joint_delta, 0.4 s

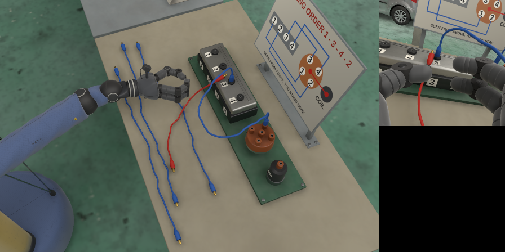R joints -27 -1 44 111 28 -17 93, 264 -877 164, 30 -94 -14, -92 -32 22, 25, tips 0 -24 158, 15 23 160, -15 23 160. Torso joints 930. Base. Camera -581 -921 1251, 52 2 -85, 3 -100 -1

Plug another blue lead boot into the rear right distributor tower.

R386511507565449388450499t500500500i500500500m500500500 B500500500
